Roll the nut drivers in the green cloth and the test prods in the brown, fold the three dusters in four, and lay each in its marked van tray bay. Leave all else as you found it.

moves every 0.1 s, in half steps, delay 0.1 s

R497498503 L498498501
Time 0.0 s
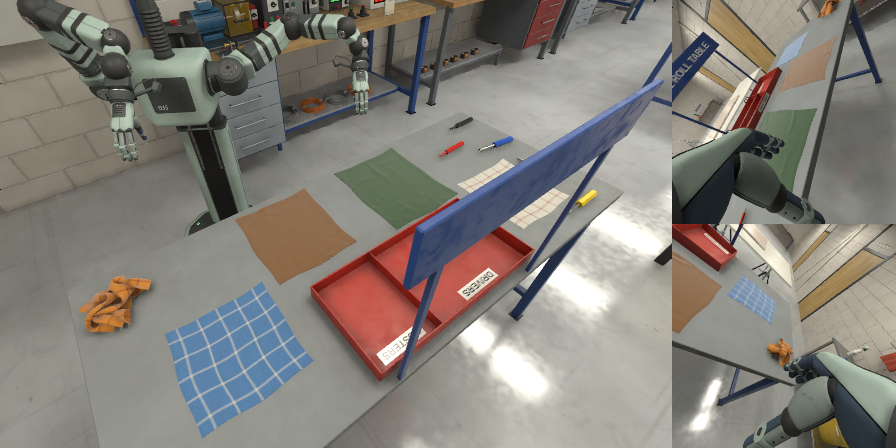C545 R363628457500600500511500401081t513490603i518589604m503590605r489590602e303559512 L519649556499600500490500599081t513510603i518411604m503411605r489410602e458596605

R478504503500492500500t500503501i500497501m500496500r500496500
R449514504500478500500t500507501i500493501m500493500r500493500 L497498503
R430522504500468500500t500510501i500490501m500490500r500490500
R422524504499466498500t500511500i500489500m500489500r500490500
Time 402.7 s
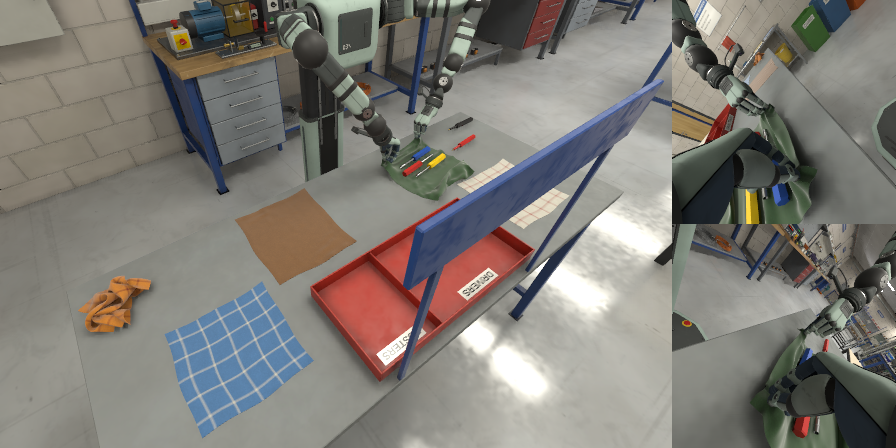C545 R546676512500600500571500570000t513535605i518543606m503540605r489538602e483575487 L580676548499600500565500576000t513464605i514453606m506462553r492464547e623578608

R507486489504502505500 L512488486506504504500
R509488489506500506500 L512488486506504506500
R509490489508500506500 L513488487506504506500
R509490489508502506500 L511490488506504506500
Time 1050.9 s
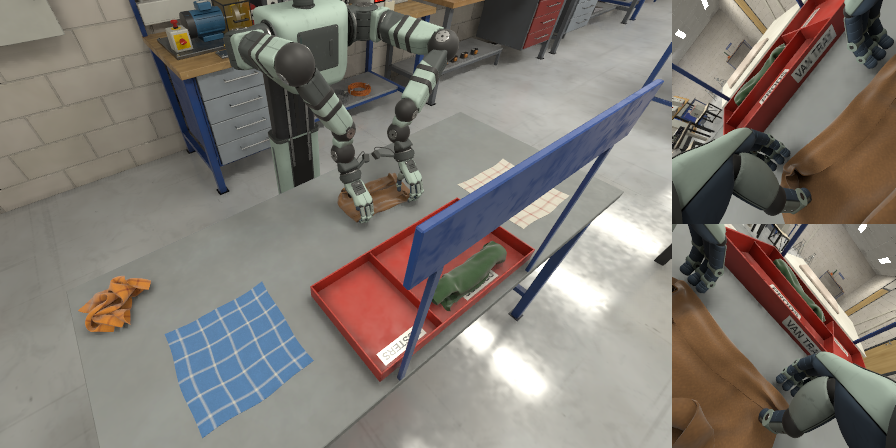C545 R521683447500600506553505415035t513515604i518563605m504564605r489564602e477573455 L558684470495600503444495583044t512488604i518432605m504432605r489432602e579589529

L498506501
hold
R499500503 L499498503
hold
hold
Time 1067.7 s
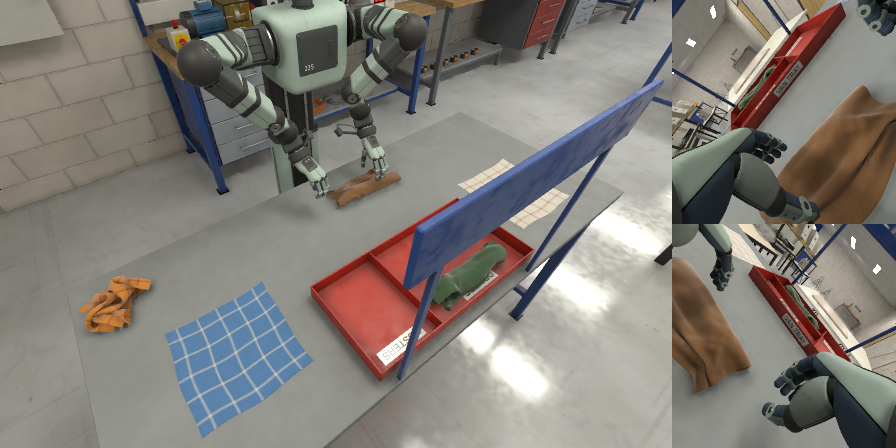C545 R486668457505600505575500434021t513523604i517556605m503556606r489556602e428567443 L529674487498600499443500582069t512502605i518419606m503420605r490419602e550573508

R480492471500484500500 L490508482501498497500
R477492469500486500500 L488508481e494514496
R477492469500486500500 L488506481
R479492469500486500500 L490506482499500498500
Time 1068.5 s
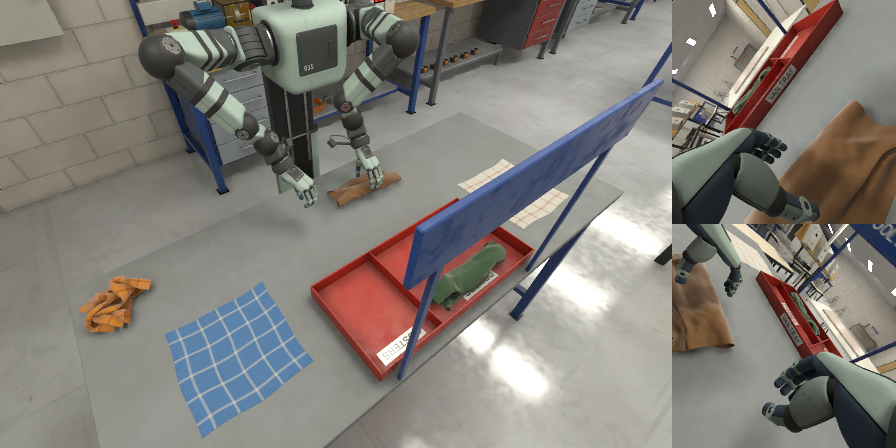C545 R478666445504600505586499449021t513523604i517556605m503556606r489556602e407566449 L525677479501600501442500581069t512502605i518419606m503420605r490419602e545577506

hold
hold
hold
hold
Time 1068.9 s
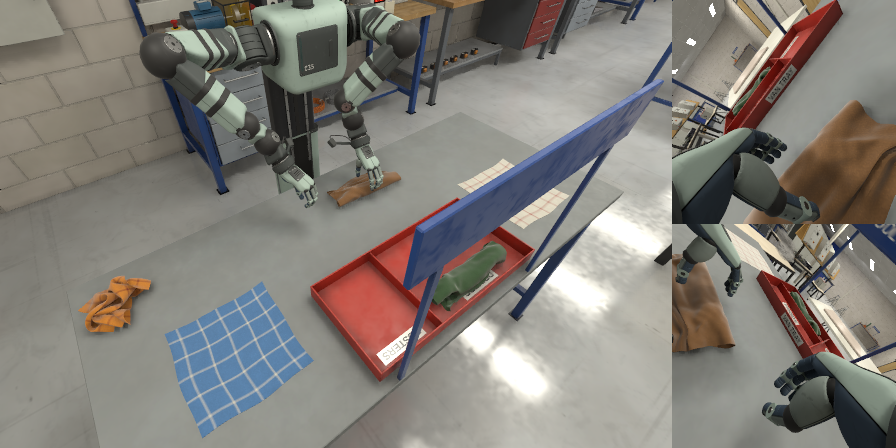C545 R478666445503600506586500449021t513523604i517556605m503556606r489556602e407565449 L525677479500600501442500581069t512502605i518419606m503420605r490419602e545577506

R501498502 L501500504
L503500503
hold
hold
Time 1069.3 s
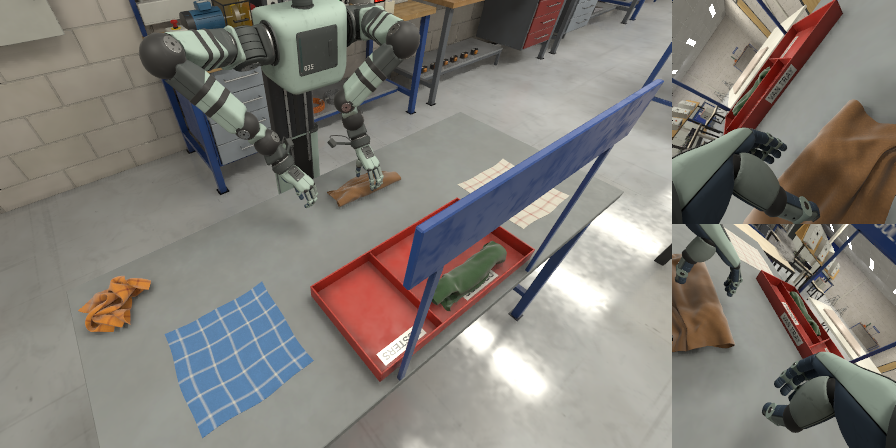C545 R478666445504600506586500449021t513523604i517556605m503556606r489556602e407565448 L525677479500600501442500582069t512502605i518419606m503420605r490419602e546577506

hold
hold
L501504502
L501508504
L501510504498500501500
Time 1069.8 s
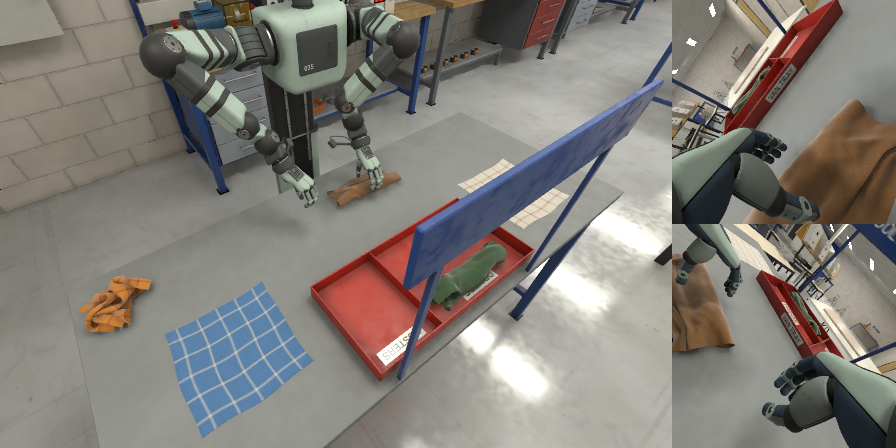C545 R478666445504600506586500449021t513523604i517556605m503556606r489556602e407565448 L526678479501600501442500582069t512502605i518419606m503420605r490419602e546577506

L501510502
L499510503
L499510504
L501510504
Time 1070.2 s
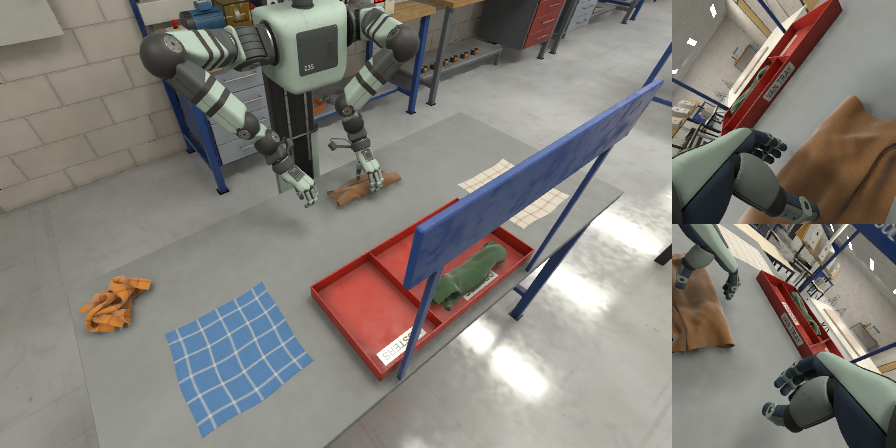C545 R478666445504600506586500449021t513523604i517556605m503556606r489556602e407565448 L526680479500600500442500581069t512502605i518419606m503420605r490419602e545579506

L501510502
L499510503
L499506504
L501502504
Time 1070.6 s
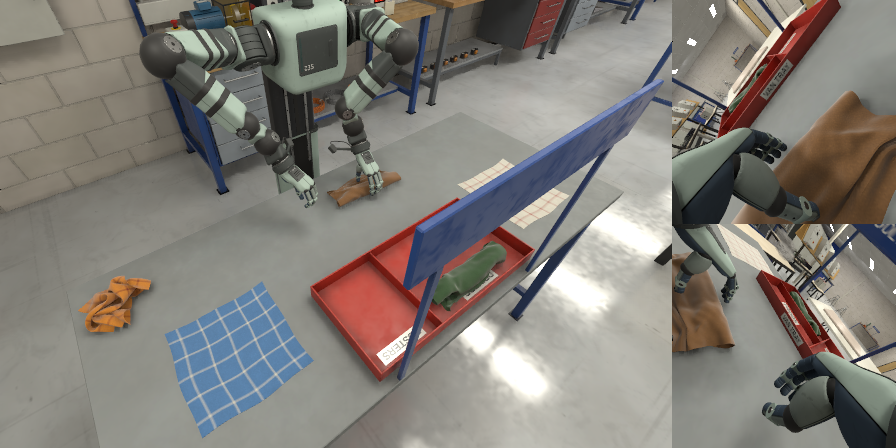C545 R478666445504600506586500449021t513523604i517556605m503556606r489556602e407565448 L526682479500600500442500582069t512502605i518419606m503420605r490419602e545581505

hold
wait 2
L499502503
L499504503498502501500
L499506503
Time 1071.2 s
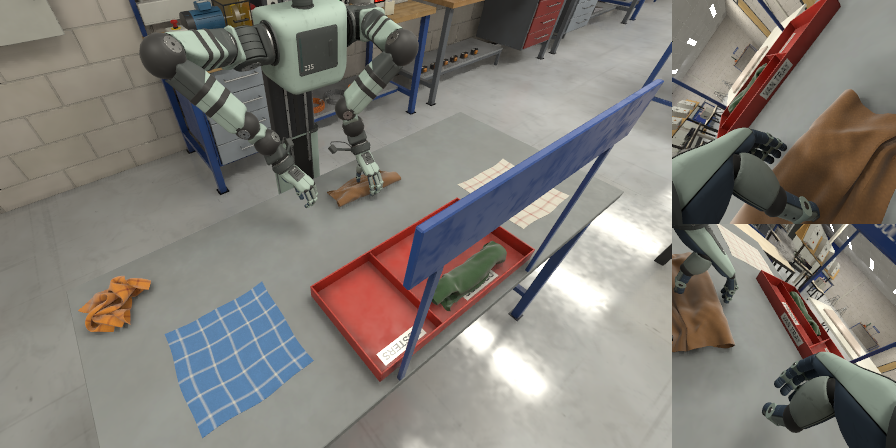C545 R478666445504600506586500449021t513523604i517556605m503556606r489556602e407565448 L526683479500600500442500581069t512502605i518419606m503420605r490419602e545581505

L501508504
L501508502
L499506503
L499504503
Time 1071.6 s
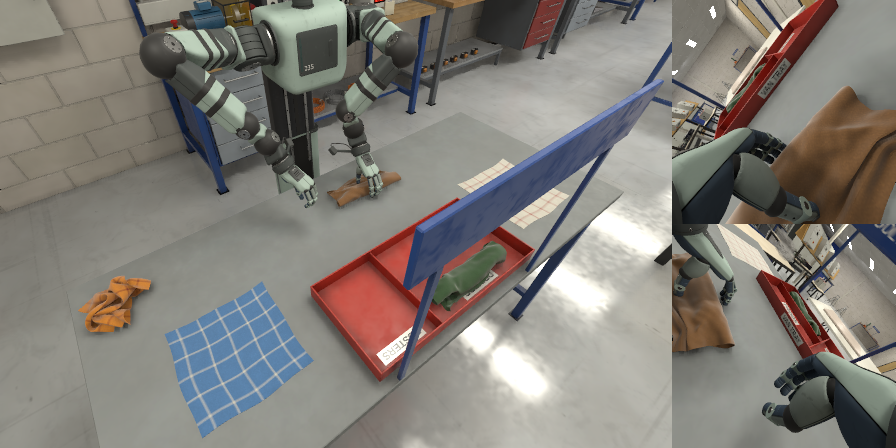C545 R478666445504600506586500449021t513523604i517556605m503556606r489556602e407565448 L526685479500600499443501582069t512502605i518419606m503420605r490419602e545583505

hold
hold
Lm500502500
Lt500496500i500504500m500505500r500504500
Lm500505500
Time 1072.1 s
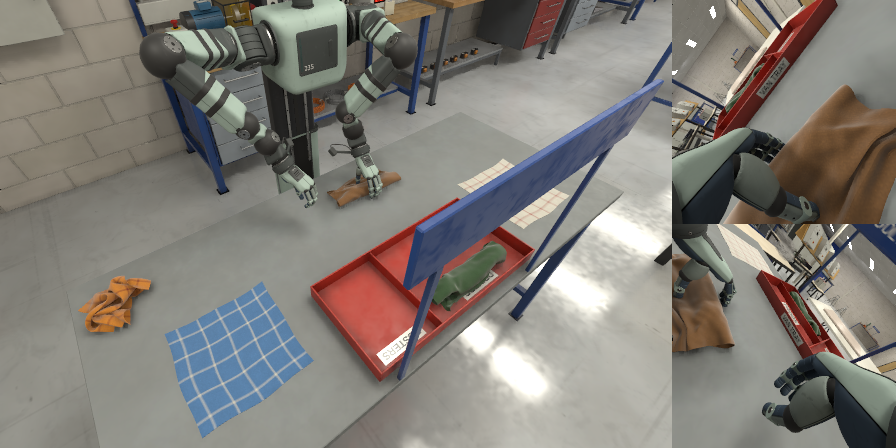C545 R478666445504600506586500449021t513523604i517556605m503556606r489556602e407565448 L525685479500600499443501582067t512501605i518420606m503422605r490420602e545583505

Lt500496500i500504500m500505500r500504500
Lt500496500i500504500m500505500r500504500
Lt500496500i500504500m500505500r500504500
Lt500496500i500504500m500505500r500504500
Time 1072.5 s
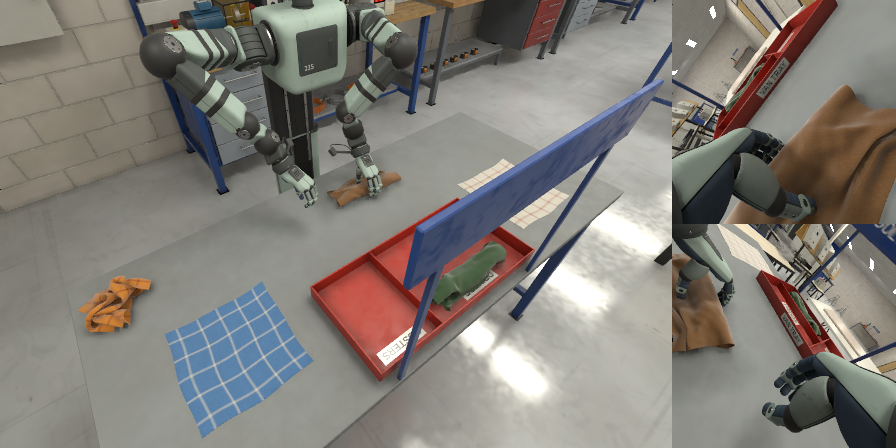C545 R478666445504600506586500449021t513523604i517556605m503556606r489556602e407565448 L525685479500600499443501582058t512496605i518425606m503427605r490425602e545583505

Lt500496500i500504500m500505500r500505500
Lt500496500i500504500m500505500r500505500
Lt500496500i500504500m500505500r500505500
Lt500496500i500505500m500505500r500505500
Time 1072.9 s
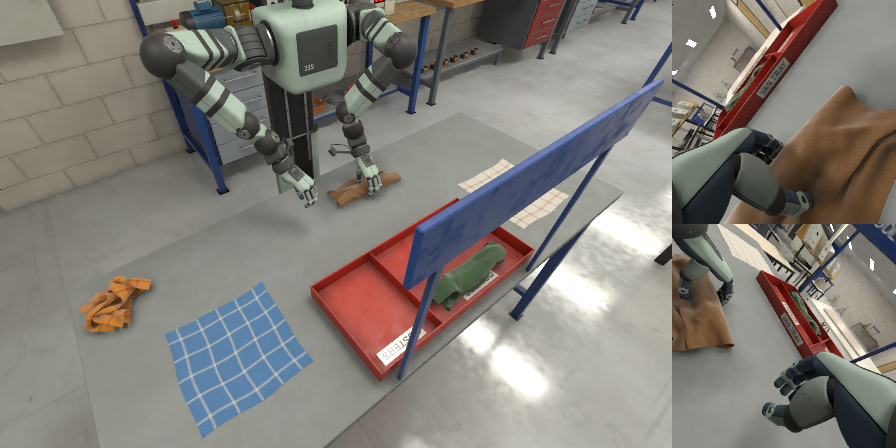C545 R478666445504600506586500449021t513523604i517556605m503556606r489556602e407565448 L525685479500600499443501582048t512492605i517430606m504433605r490430602e545583505

Lt500496500i500505500m500505500r500505500
Lt500496500i500505500m500505500r500505500
Lt500496500i500505500m500505500r500505500
Lt500496500i500506500m500505500r500505500
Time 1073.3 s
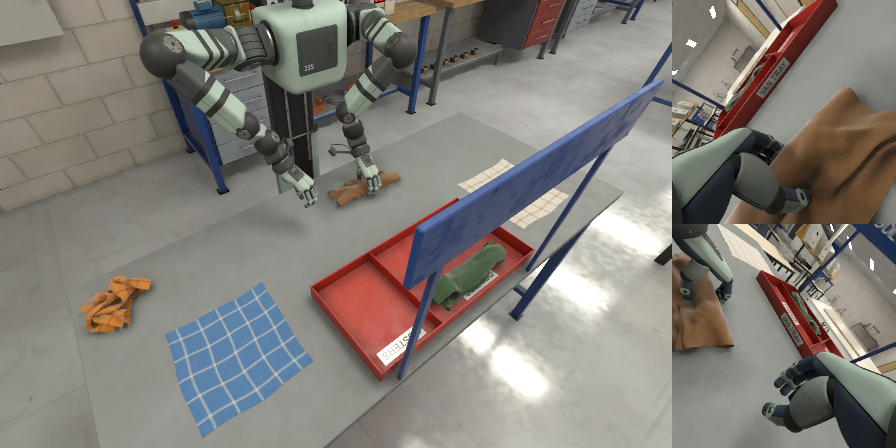C545 R478666445504600506586500449021t513523604i517556605m503556606r489556602e407565448 L525685479500600499443501582039t512488605i517436606m504438605r490436602e545583505

Lt500495500i500506500m500505500r500505500
Li500506500m500505500r500506500
Lt500494500i500506500m500505500r500506500
Li500506500m500506500r500506500
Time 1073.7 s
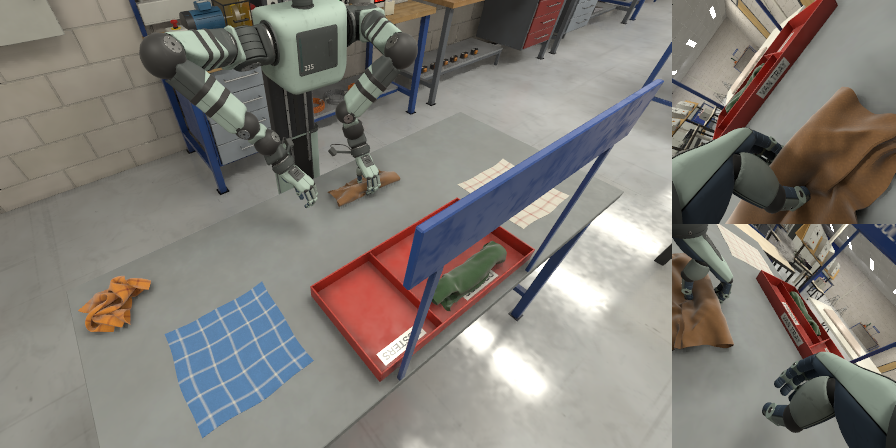C545 R478666445504600506586500449021t513523604i517556605m503556606r489556602e407565448 L525685479500600499443501582031t512486605i517442606m504443606r490442603e545583505

Lt500493500i500507500m500506500r500506499
Lt500493500i500507500m500506500r500506499
Lt500492499i500507499m500506499r500506500
Lt500496499i500508499m500506499r500505500
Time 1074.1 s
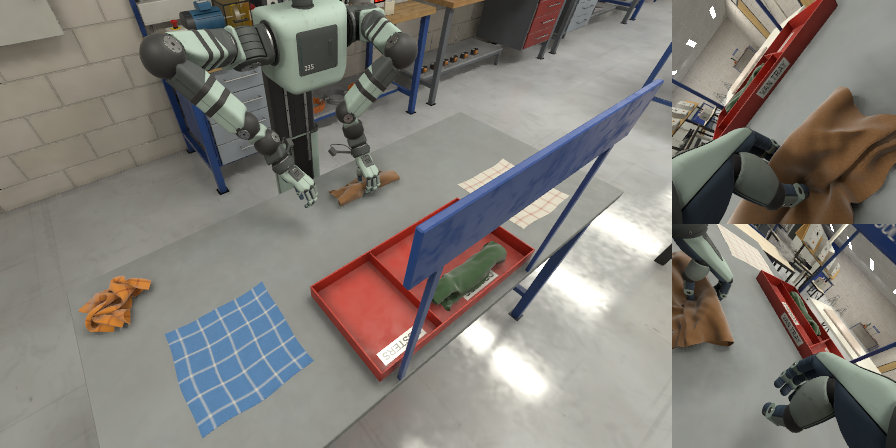C545 R478666445504600506586500449021t513523604i517556605m503556606r489556602e407565448 L525685479500600499443501582021t512483605i518448606m504450606r490449602e545583505

Li500509499m500506499r500505500
Lr500506500
Li500507499m500506500r500506500
Li500503499r500506500
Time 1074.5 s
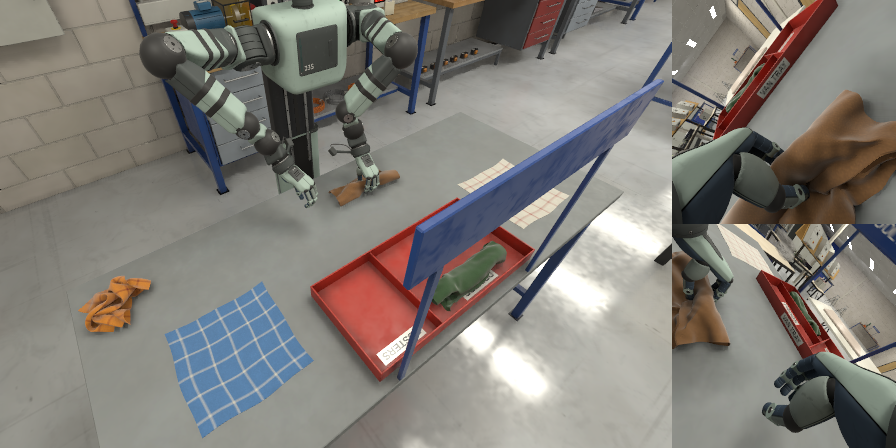C545 R478666445504600506586500449021t513523604i517556605m503556606r489556602e407565448 L525685479500600499443501582019t512486605i518453607m503455606r489455603e545583505

Lm500506500r500506499
Li500503499m500505499r500505499
Lt501488499i499508498m500503498
Lt501483497i499510497m501504497
